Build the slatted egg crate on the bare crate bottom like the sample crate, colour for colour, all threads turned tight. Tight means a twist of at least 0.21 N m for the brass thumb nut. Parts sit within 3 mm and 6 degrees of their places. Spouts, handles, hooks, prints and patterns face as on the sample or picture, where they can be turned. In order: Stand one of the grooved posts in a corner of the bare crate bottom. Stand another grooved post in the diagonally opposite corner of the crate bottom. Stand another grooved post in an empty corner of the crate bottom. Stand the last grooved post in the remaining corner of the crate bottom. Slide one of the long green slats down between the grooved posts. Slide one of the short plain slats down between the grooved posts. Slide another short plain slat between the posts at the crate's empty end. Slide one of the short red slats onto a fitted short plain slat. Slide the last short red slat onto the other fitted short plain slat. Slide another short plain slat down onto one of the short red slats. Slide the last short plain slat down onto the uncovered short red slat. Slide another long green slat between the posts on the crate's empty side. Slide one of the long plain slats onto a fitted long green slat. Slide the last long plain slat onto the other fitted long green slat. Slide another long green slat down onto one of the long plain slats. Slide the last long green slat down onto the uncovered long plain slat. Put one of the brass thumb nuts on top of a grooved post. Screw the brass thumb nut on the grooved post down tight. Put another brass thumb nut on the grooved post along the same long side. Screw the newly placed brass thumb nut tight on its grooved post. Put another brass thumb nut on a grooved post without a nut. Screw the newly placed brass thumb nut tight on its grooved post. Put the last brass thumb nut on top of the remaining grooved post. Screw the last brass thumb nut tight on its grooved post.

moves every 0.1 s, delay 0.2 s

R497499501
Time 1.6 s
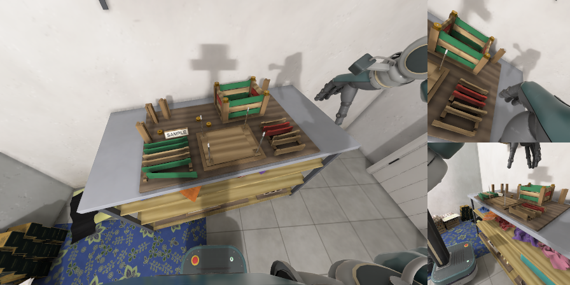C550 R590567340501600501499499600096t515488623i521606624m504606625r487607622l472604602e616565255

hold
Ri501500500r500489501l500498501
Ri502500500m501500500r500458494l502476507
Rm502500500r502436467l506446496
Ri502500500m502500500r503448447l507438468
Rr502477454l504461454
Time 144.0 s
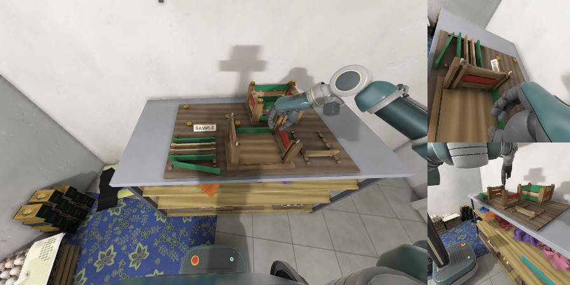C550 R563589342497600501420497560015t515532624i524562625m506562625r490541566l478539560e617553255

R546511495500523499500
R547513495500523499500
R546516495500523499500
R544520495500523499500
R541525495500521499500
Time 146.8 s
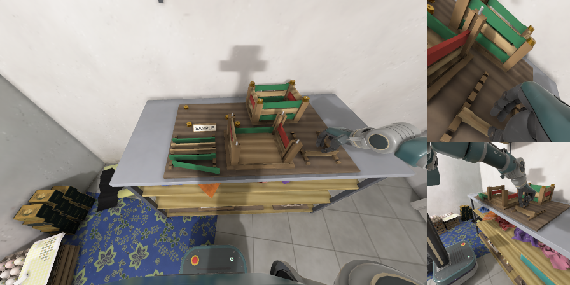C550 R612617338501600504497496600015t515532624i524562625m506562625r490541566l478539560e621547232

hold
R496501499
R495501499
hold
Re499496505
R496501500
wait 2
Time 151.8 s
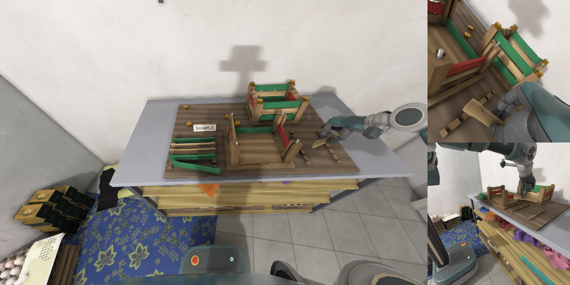C550 R607599339498600504448496585003t515537624i523556625m506555625r490541557l479540552e620548236

R460471509500459501500r499501499l500501499
R456477511500460500500e487512554
R453483511500461500500e482509557
R454492511499465500500e480506550
R459503509499471500500
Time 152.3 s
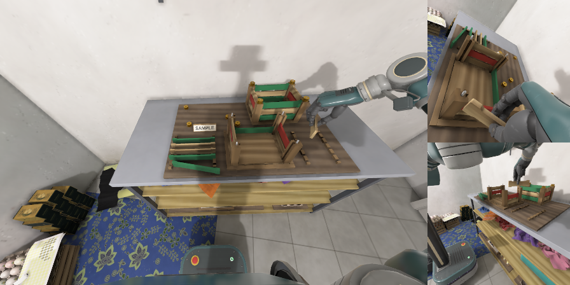C550 R586585344495600502404495527003t515537624i523556625m506555625r490542556l478542551e615555262

R475511505500482500500
R490517500500493500500
R499513498
R500505498500500500500
hold
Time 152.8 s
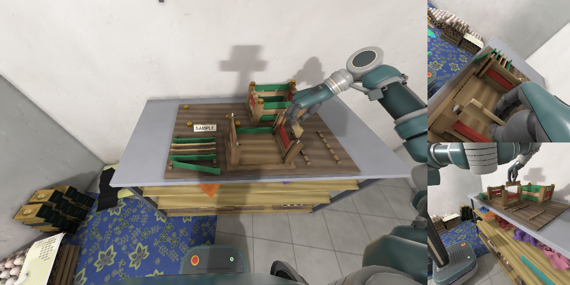C550 R575589347494600499400494498003t515537624i523556625m506555625r490542556l478542551e609557273

hold
hold
R498500499
R498501499499500499500
R498502499
R498503499499499498500
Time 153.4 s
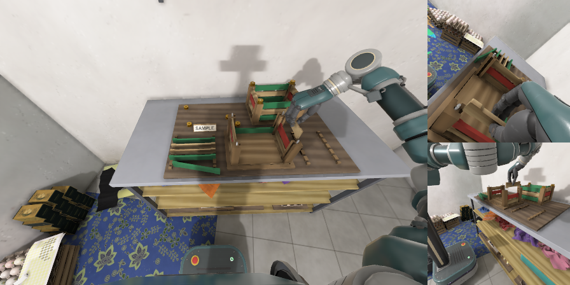C550 R575589347494600499400494498003t515537624i523556625m506555625r490542556l478542551e609557273

R498504498498499498500
R498504498
R498504498
R499505499
R499505500
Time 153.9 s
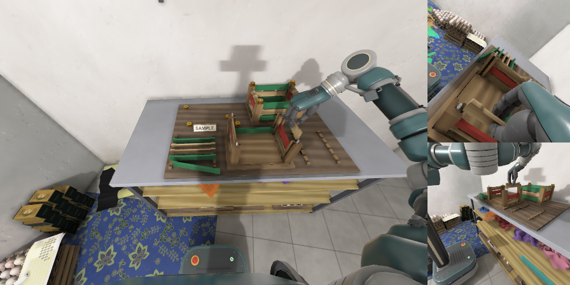C550 R575591346496600496400496497003t515537624i523556625m506555625r490542556l478542551e609558274

R498505500501500500500
R498506499502500500500
R498505498503500499500
hold
R498500499500500500500
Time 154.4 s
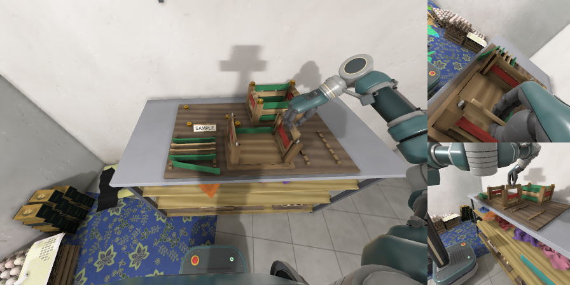C550 R575594347496600498400496497003t515537624i523556625m506555625r490542556l478542551e609559273

hold
hold
R499506498
R499511498
R499515499501500500500
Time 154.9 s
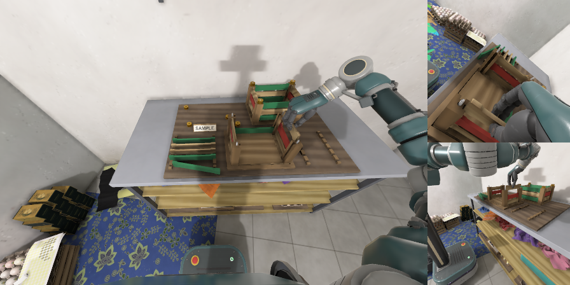C550 R575594347496600499400496497003t515537624i523555625m506555625r490542556l478542551e609559273

R498515499
R498512498
R498508499
R498505499
hold
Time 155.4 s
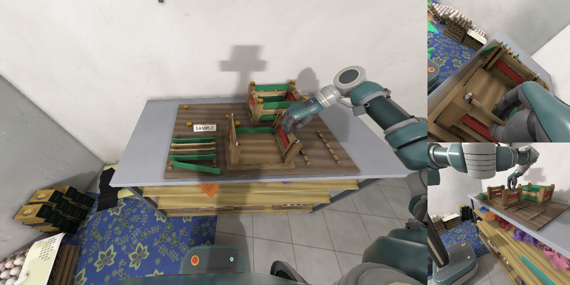C550 R575601347496600500400496497003t515537624i523555625m506555625r490542556l478542551e610561272

hold
Rt500506498i500496499m500496498r500501500
Rt501500500i500499500m500499500r500500499
Rt500499500i500501500m500501500r500499500
Rt500499500i499502500m500502500r500499500
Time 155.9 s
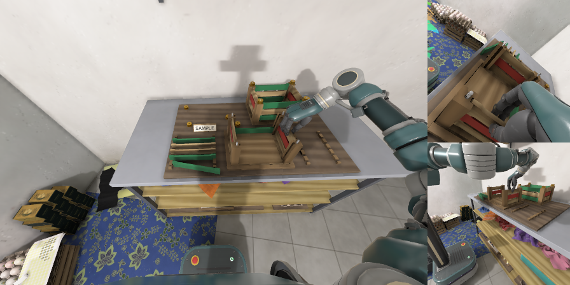C550 R575602347496600500400496497004t515536624i524556626m507555625r490542556l478542551e610561272

Rt500499500i500503500m500503500
Rt500498500i500503500m500503500r500501500
Rt500497500i500503500m500503500
Rt500498500i500503500m500504500r500499502l500499501
Rr500499506l501497503
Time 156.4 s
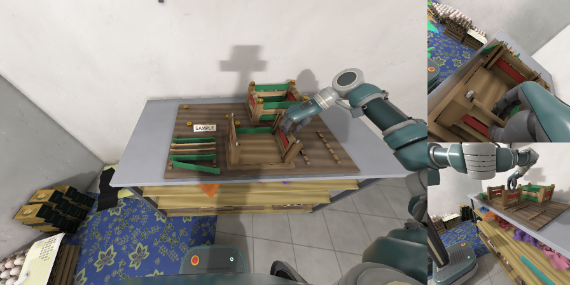C550 R575602347496600500400496497011t515533624i523559625m507559625r490542556l478542551e610561272

Rr500499505l501498506
Rt500499500i500501500l501499504
Rr500500502l500500502
R499496499r500500502l500500502
R499489499r500500502
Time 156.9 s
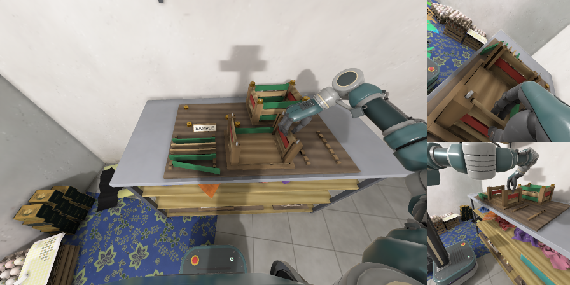C550 R575602347496600500400496497015t515532624i523562625m507562625r490541562l479540556e610561272

R493481499500502500500r500500502
R483476500500506500500r500500502l500500502
R470477502500511500500r500500502
R456483504500516500500r500500502e502495498
R447490505500519500500
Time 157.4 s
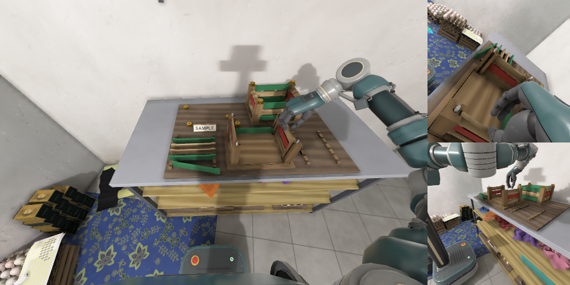C550 R569592347496600500400496506015t515532624i523562625m507562625r490541565l478539559e610559272

R445494505500521500500
R444498505500522500500
R444500505500523500500
R444502505500524500500
R444504504500524500500e493498511
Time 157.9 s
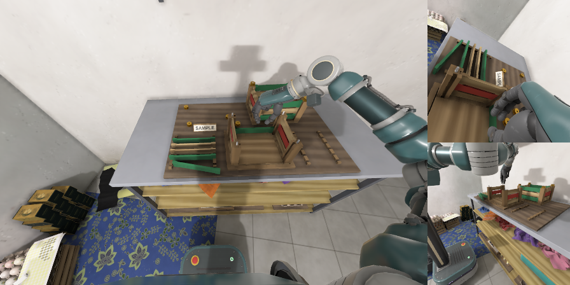C550 R540589351497600502410497543015t515532624i523562625m507562625r490540566l478540559e607558278

R445506504500524501500e490498514
R446507504500524501500e486503517
R446509505500524500500
R446512505500524500500
R446515505500524500500
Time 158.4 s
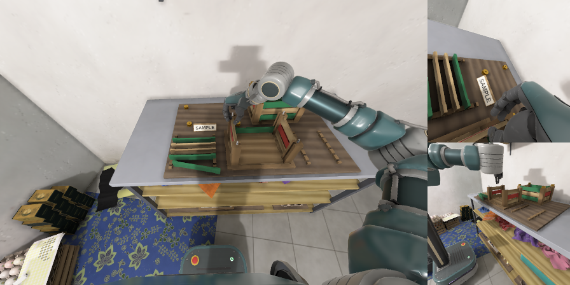C550 R512591354499600504437496578015t515532624i523562625m507562625r490540566l478540559e594558293

R447519504500524500500
R449522504501523500500
R452527504501522500500
R460532503500519500500
R469535503500517500500
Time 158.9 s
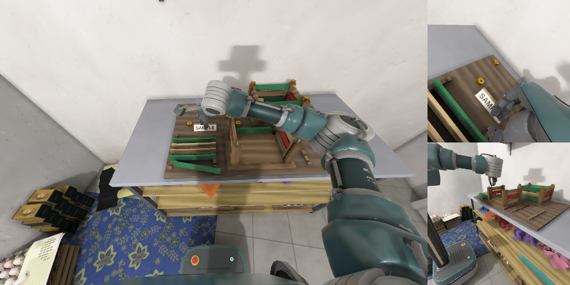C550 R485601356500600505475495597015t515532624i523562625m507562625r490540566l478540559e567564309

R480532502501513500500e490516499
R490526500501509500500e502512496
R496517499500506500500e509509495
R498509499500503500500e513503496
Re516500496
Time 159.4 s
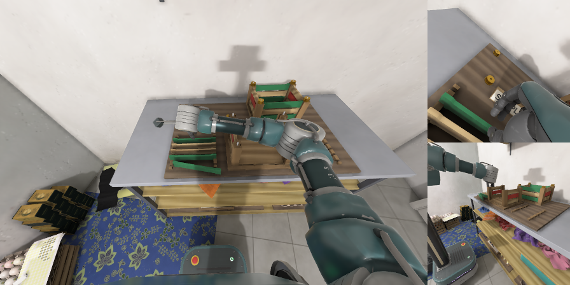C550 R476616357501600505497495600015t515532624i523562625m507562625r490540566l478540559e554572311

hold
hold
Re517493498
Re519478501
R498500500e518467503
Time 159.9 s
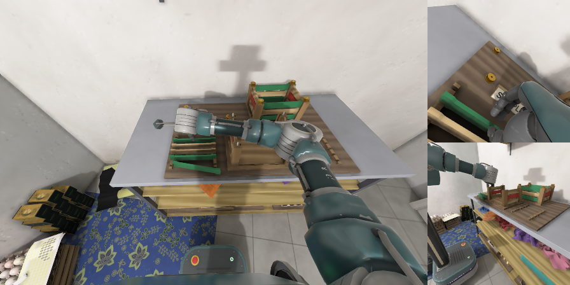C550 R475617357501600505497495600015t515532624i523562625m507562625r490540566l478540559e554571312

Re515462503
Re512462502
hold
hold
R499501499
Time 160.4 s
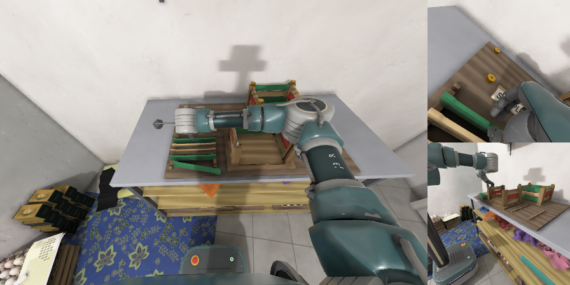C550 R475617357501600505497495600015t515532624i523562625m507562625r490540566l478540559e553555315

Re505448498
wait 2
R500506500
R500512501
R500515501500500501500
R499515501
R499513500
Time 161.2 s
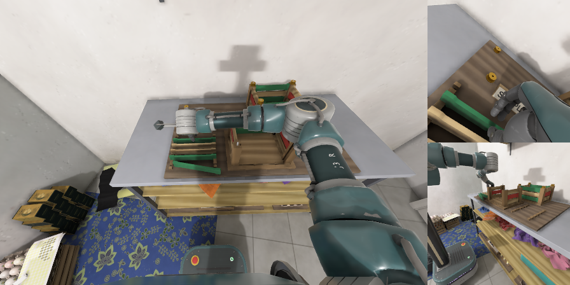C550 R476620357501600505497495600015t515532624i523562625m507562625r490540566l478540559e553557314

R499510499
R499506499
hold
hold
Rt500501501i500497500m500497500
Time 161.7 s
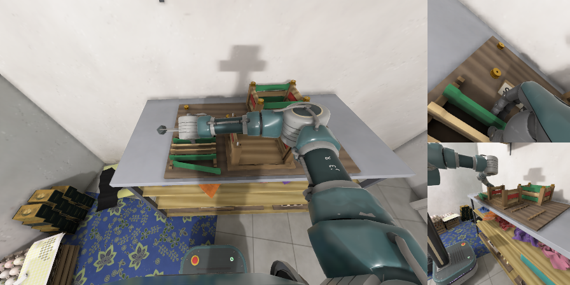C550 R476625357500600505497495600015t515532624i523562625m507562625r490540566l478540559e553560314

R498502500500499499500t500503501i500495500m500495500
Rt500504500i500495500m500495500
Rt500505500i500494500m500495500
Rt500505500i500494500m500495500
Rt499500500i500499500m500499500
Rt500506498i499497498m499497498r500500499l501500500
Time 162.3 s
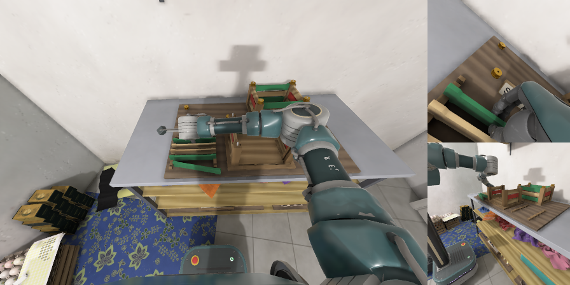C551 R476625358501600505496495600006t515536625i524557626m507557626r490540566l478540559e553560314

R499501499t501511496i499495497m499495497r500500497l501500498
R499500499t502515494i499493497m499494496
R499497500r500500497l501500497
R499493500t501514495i498492497m500493497r500500497
R499487499l501500498
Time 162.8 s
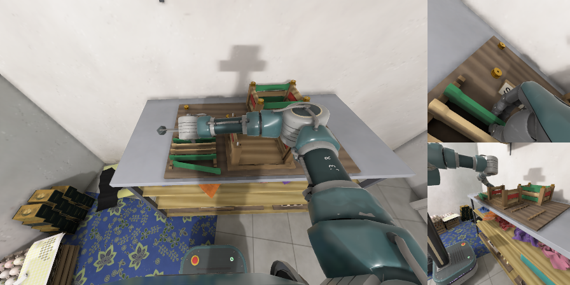C551 R476625357501600505496495600003t515537624i524556625m506556625r490540563l479540558e553560314

R499477499r500500497l500500498e519485497
R501468499e520479497
R505460497r500501497l500500498e526476495
R511456495
R518455493501501500500r500501497l500501498
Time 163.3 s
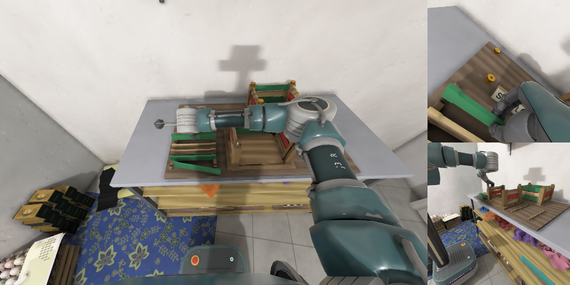C551 R476613357501600505496495600003t515537624i523555625m507555625r490540560l479540554e555552314

R524459489e544477485
R530463487e548479481
R534468485r500501499l500501499e554483476
R538474484
R540478483
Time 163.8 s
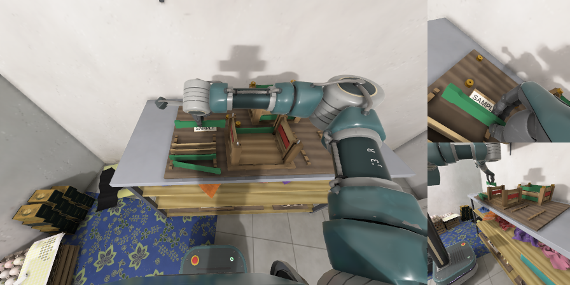C550 R490590352500600506498494600003t515537624i523555625m507555625r490541557l478541552e570539309

R543482482500500500500
R544485482
R544489481e557502452
R544492481e555504447
R545496481e553509442
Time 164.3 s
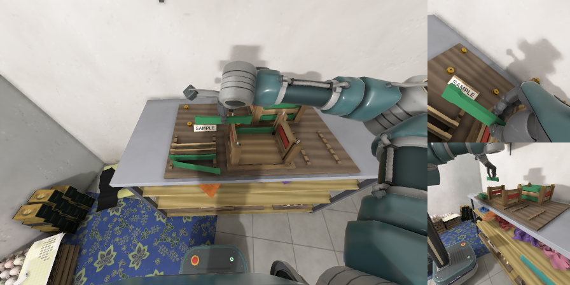C550 R513579344500600507498493600003t515537624i523555625m507555625r490542556l478541551e592537294

R545499481500500500500e550514437
R545504481e545517433
R543508482
R536515485
R526520488500500499500
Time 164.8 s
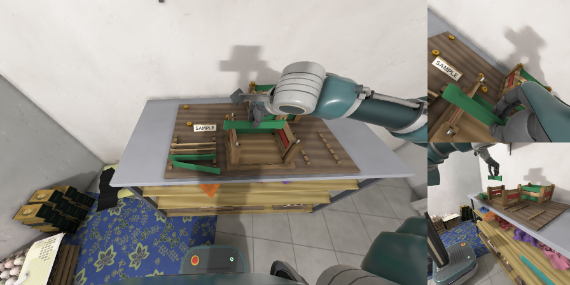C550 R538579334500600507498493600003t515537624i523555625m507555625r490542556l478541551e612541269

R513522493
R503519498
R498511500
R497505500
hold
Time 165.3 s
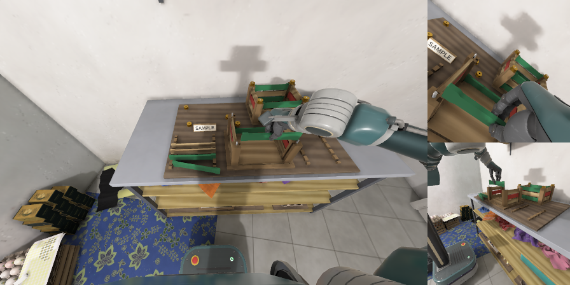C550 R548588330500600507498493600003t515537624i523555625m507555625r490542556l478541551e616546259

hold
R497502499498501500500
R496504500497501500500
R495505500497500500500
R496504500498500500500
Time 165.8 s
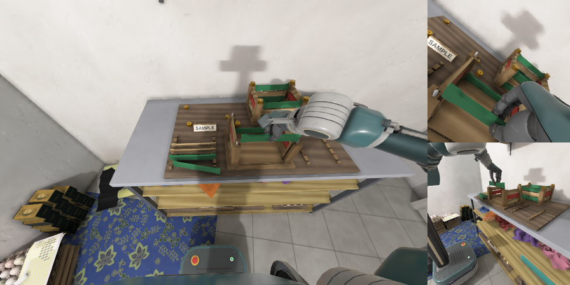C550 R548589330500600506498494600003t515537624i523555625m507555625r490542556l478541551e616546261

R497504499
R498506499499500500500
R499506499
R499505500
R498505499500500499500t502514496m499493497r499501499
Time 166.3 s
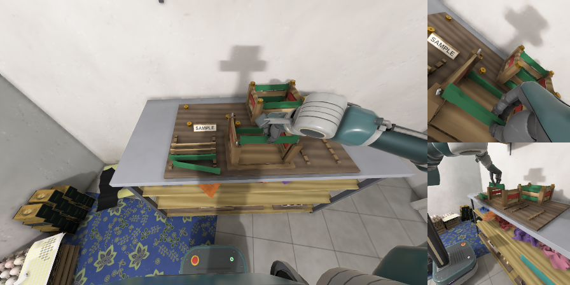C550 R548591330500600503498497600003t515537624i523555625m507555625r490542556l478541551e616546261

R497506499
R497504499500500499500
hold
hold
hold
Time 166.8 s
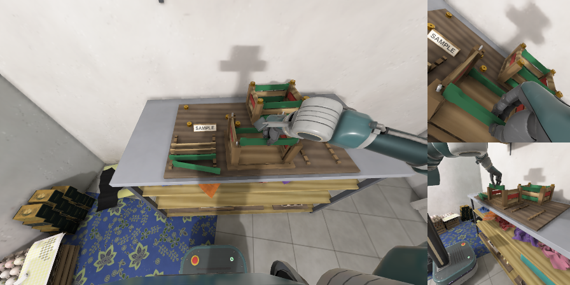C550 R548593330501600503498497600003t515537624i523555625m507556625r490543556l478542551e615547261

hold
R497501500
hold
R497502499
hold
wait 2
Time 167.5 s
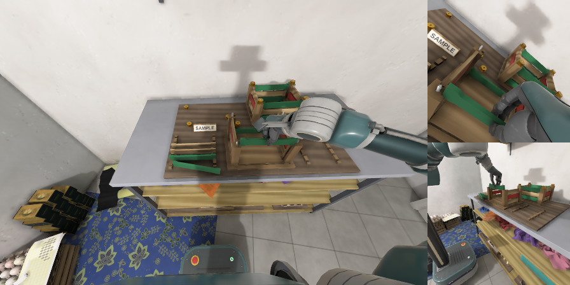C550 R548594330502600503498497600003t515537624i523555625m507556625r490543556l478542551e615547262

R498507500499500499500
R498514500
R497520499499499499500
R498523499
R498526499
